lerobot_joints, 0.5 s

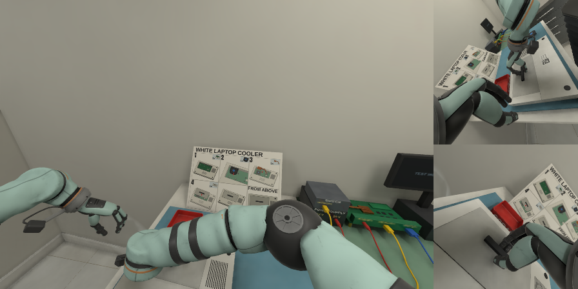R joints 112 0 -98 73 -140 91 -95, 469 174 51, 2 0 -100, 99 -14 2, 16, tips 13 24 104, 18 52 106, 4 53 105. L joints 43 90 -29 101 140 -77 -22, 467 349 154, 0 0 -100, -45 89 0, 20, tips 13 -23 105, 18 -55 105, 4 -55 105. Torso joints 228. Base. Camera 166 11 542, 93 8 -35, 8 -100 -1
{"right_j1.pos": 111.8, "right_j2.pos": -0.2, "right_j3.pos": -98.0, "right_j4.pos": 72.8, "right_j5.pos": -139.7, "right_j6.pos": 90.6, "right_j7.pos": -94.8, "right_grip.pos": 20, "right_thumb_x.pos": 13.1, "right_thumb_y.pos": 24.2, "right_thumb_z.pos": 104.4, "right_index_x.pos": 17.7, "right_index_y.pos": 52.5, "right_index_z.pos": 105.7, "right_middle_x.pos": 3.5, "right_middle_y.pos": 53.0, "right_middle_z.pos": 105.4, "left_j1.pos": 43.4, "left_j2.pos": 90.2, "left_j3.pos": -28.8, "left_j4.pos": 101.2, "left_j5.pos": 140.2, "left_j6.pos": -77.5, "left_j7.pos": -22.1, "left_grip.pos": 25, "left_thumb_x.pos": 12.6, "left_thumb_y.pos": -22.9, "left_thumb_z.pos": 104.7, "left_index_x.pos": 17.7, "left_index_y.pos": -55.4, "left_index_z.pos": 105.4, "left_middle_x.pos": 3.5, "left_middle_y.pos": -55.4, "left_middle_z.pos": 105.1, "t1.pos": 228.1, "forward.pos": 0.0, "left.pos": 0.0, "turn_left.pos": 0.0}

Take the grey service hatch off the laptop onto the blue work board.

{"right_j1.pos": 111.7, "right_j2.pos": -0.3, "right_j3.pos": -98.1, "right_j4.pos": 72.7, "right_j5.pos": -139.7, "right_j6.pos": 90.5, "right_j7.pos": -94.8, "right_grip.pos": 0, "right_thumb_x.pos": 13.1, "right_thumb_y.pos": 31.8, "right_thumb_z.pos": 103.8, "right_index_x.pos": 17.7, "right_index_y.pos": 51.5, "right_index_z.pos": 105.7, "right_middle_x.pos": 3.5, "right_middle_y.pos": 52.1, "right_middle_z.pos": 104.6, "left_j1.pos": 43.5, "left_j2.pos": 90.1, "left_j3.pos": -28.8, "left_j4.pos": 101.2, "left_j5.pos": 140.2, "left_j6.pos": -77.6, "left_j7.pos": -22.0, "left_grip.pos": 25, "left_thumb_x.pos": 12.9, "left_thumb_y.pos": -23.5, "left_thumb_z.pos": 104.8, "left_index_x.pos": 17.7, "left_index_y.pos": -55.6, "left_index_z.pos": 105.4, "left_middle_x.pos": 3.5, "left_middle_y.pos": -55.5, "left_middle_z.pos": 105.7, "t1.pos": 228.0, "forward.pos": 0.1, "left.pos": 0.0, "turn_left.pos": 0.0}
